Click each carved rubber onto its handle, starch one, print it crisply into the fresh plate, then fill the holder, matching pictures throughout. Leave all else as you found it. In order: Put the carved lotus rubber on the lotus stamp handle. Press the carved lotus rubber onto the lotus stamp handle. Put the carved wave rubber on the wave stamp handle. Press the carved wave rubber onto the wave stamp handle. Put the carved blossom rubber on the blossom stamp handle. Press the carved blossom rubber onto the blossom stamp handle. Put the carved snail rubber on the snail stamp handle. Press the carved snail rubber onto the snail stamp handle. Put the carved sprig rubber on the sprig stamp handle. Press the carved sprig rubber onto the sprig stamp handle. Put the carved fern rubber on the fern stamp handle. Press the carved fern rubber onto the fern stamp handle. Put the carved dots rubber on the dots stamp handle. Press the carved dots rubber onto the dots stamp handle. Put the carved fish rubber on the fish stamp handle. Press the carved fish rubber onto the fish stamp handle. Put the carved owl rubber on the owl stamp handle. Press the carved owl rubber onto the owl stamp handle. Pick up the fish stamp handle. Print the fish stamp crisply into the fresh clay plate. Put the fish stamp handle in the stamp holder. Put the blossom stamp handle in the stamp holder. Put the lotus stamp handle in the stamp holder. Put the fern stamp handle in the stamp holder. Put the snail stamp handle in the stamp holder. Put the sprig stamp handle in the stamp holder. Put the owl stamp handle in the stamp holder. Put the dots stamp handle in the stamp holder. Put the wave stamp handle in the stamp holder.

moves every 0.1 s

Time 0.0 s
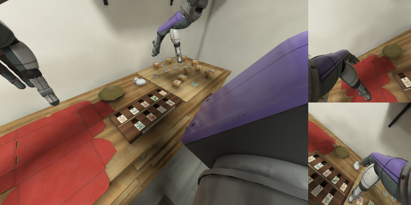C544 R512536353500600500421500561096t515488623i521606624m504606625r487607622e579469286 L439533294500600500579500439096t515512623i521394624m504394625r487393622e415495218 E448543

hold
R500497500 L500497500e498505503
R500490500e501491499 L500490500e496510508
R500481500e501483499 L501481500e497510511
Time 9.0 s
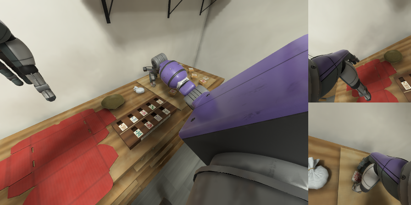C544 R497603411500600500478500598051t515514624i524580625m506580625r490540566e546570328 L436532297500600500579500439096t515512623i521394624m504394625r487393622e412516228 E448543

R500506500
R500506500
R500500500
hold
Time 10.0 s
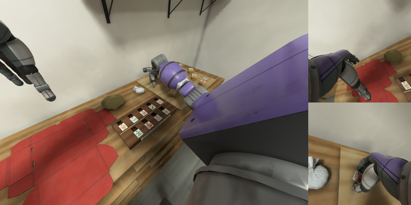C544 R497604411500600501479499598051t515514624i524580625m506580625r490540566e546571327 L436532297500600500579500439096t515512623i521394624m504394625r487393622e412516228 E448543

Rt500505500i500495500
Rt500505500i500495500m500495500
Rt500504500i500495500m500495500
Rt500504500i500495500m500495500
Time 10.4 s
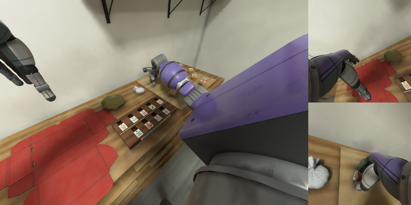C544 R497603411500600500479500598038t515520624i524573625m506573625r490540566e546571327 L436532297500600500579500439096t515512623i521394624m504394625r487393622e412516228 E448543

Rt500504500i500495500m500495500
Rt500504500i500494500m500495500
Rt500505500i500494500m500495500
Rt500504499i499498499m500499499r500500499
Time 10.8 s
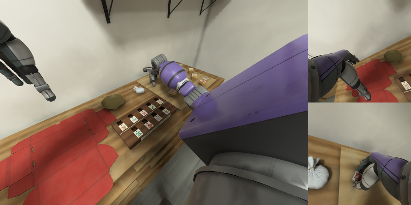C544 R497603411500600500479500598031t515522625i524568626m506568626r490540566e546571328 L436532297500600500579500439096t515512623i521394624m504394625r487393622e412516228 E448543

Rt501512497i499495498m500496498r500500498
Rt501519495i499492498m500493497r500500497
R501498500t502520495i499490498m500491497r500500497
R501488500t502520495m500490497r500500497
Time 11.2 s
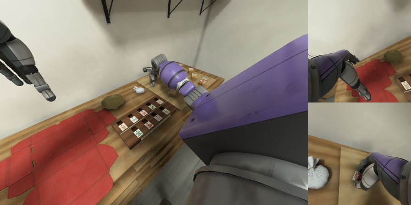C544 R498603411500600500479500598029t515524624i524568626m506568625r490540563e546571328 L436532297500600500579500439096t515512623i521394624m504394625r487393622e412516228 E448543

R505479500500499500500i498489497r500500497
R521477499500498500500r500500497
R540482498500497500500r500501497
R555487498500496500500
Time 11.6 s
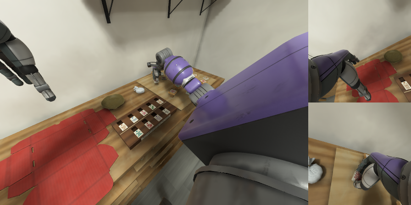C544 R503596410500600500477500597029t515524624i523568625m507568625r490540560e553568328 L436533297500600500579500439096t515512623i521394624m504394625r487393622e413516228 E448543

R560490497500496500500r500501497
R561491497499496500500
R559491498499496500500
R561491498499496500500i499490497r500501499
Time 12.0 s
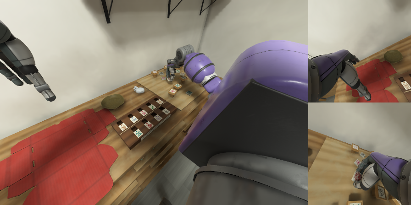C544 R530591409500600500471500596029t515524624i523568625m507567625r490541557e570565323 L436532297500600500579500439096t515512623i521394624m504394625r487393622e412516228 E448543

R561491497500496499500
R562491497500496499500
R562491498500496499500
R560492498499496500500
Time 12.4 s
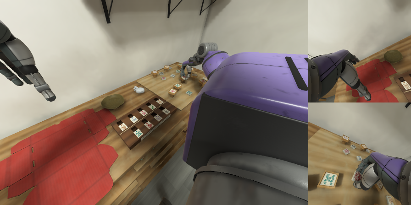C544 R556587408500600500465500594029t515524624i524567625m507567625r490542556e578564318 L436532297500600500579500439096t515512623i521394624m504394625r487393622e412516228 E448543

R559492497499496500500
R555492497500497499500
R549493498500497499500
R536500499500497499500
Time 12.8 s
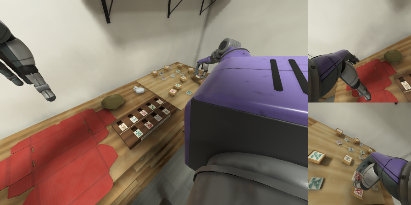C544 R579584407500600500460500592029t515524624i524567625m507567625r490542556e582559317 L436532297500600500579500439096t515512623i521394624m504394625r487393622e412516228 E448543

R525507499
R512507500
R504503500
hold
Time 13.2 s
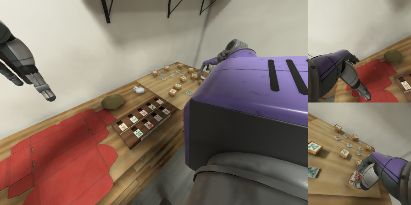C544 R585586407500600500459500591029t515524624i524567625m507567625r490542556e582558317 L436532297500600500579500439096t515512623i521394624m504394625r487393622e412516228 E448543

hold
hold
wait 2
R500503500
R501506500
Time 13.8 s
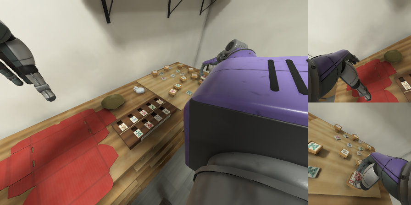C544 R585587407500600500459500591029t515524624i524567625m507567625r490542556e582558317 L436532297500600500579500439096t515512623i521394624m504394625r487393622e412516228 E448543

R502510500500501500500
R502511500
R501510499
R500508500
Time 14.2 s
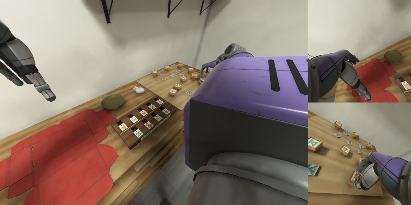C544 R586591407500600500460500591029t515524624i524567625m507567625r490542556e582560317 L436532297500600500579500439096t515512623i521394624m504394625r487393622e412516228 E448543

R500506500
R500505500
hold
hold
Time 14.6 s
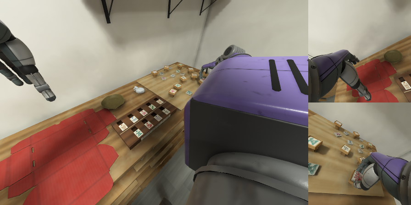C544 R586592407500600500460500591029t515524624i524567625m507567625r490542556e582560317 L436532297500600500579500439096t515512623i521394624m504394625r487393622e412516228 E448543

Rt502516496i499493498m499493497
Rt500505499i500498499m500497499
Rt500499500i500501500m500501500
Rt500499500i500501500m500501500
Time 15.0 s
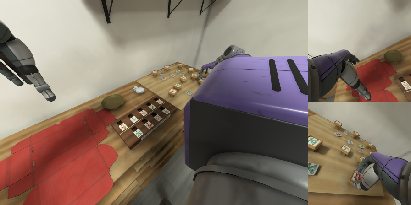C544 R586592407500600500460500591032t515522624i524569625m506568625r490542556e582560316 L436532297500600500579500439096t515512623i521394624m504394625r487393622e412516228 E448543

Rt500499500i500502500m500502500
Rt500498500i500502500m500503501
Rt500495500i500505500m500507501r500499501
Rt500496500i500505500m500508501r500499505
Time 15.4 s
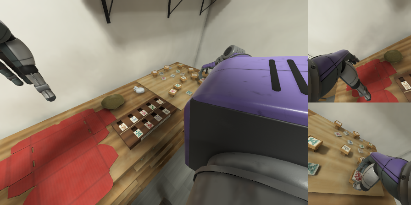C544 R586593407500600500460500591039t515519624i524573625m506573625r490542557e582560316 L436532297500600500579500439096t515512623i521394624m504394625r487393622e412516228 E448543

Rt500498500m500507501r500499505
Rm500502500r500499506
R500497500m500499500r500499505
R500490501503500502500
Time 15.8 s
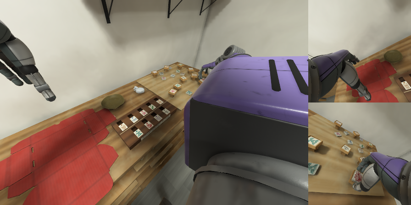C544 R586592407500600500460500591043t515518624i524575625m506576625r490540564e582560316 L436532297500600500579500439096t515512623i521394624m504394625r487393622e412516228 E448543

R499484503505500503500r500500502
R496486512506500503500r500500501
R493491519506500503500
R495499515504500502500t500501500
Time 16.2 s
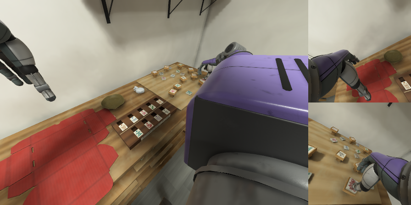C544 R584587412496600508460491591043t515518624i524575625m506576625r490540566e581559318 L436532297500600500579500439096t515512623i521394624m504394625r487393622e413516228 E448543

R498505506
R500511501
R500515499
R501517499
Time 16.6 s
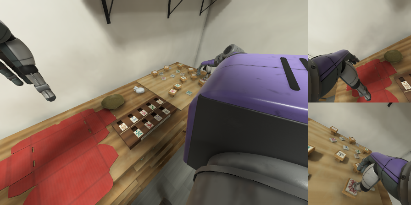C544 R584589413496599509460490591042t515519624i524575625m506576625r490540566e580559319 L436532297500600501579500439096t515512623i521394624m504394625r487393622e413517229 E448543

R501521499
R501521499
Rt500499501
hold
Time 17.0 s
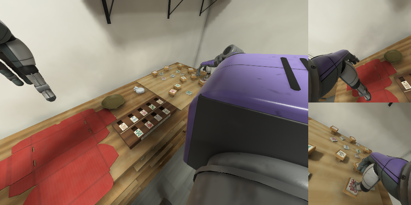C544 R584590413496600509460491591041t515520623i524575625m506576625r490540566e580559320 L436532297500600501579500439096t515512623i521394624m504394625r487393622e413517229 E448543

Rt500498501
R501518500t501497502
R501508500
R501497501
R501487501t501496501
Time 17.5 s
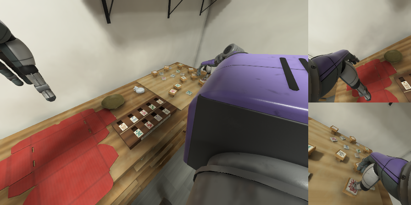C544 R584589413496600507460492591042t515519625i524575625m506576625r490540566e580558319 L436532297500600500579500439096t515512623i521394624m504394625r487393622e412516228 E448543

R499479499
R494482493t500500499
R488492487500498500500t500501499
R479505478498496499500
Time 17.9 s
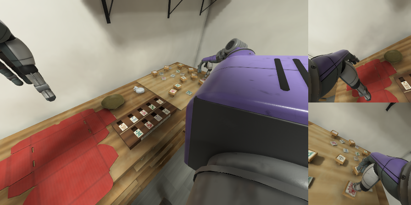C544 R582583410496600509459490591043t515517625i524575625m506576625r490540566e581560317 L436532297500600500579500439096t515512623i521394624m504394625r487393622e413516228 E448543

R470512469497495498500
R464516462496494498500
R462517460495493498500
R464516463495494499500
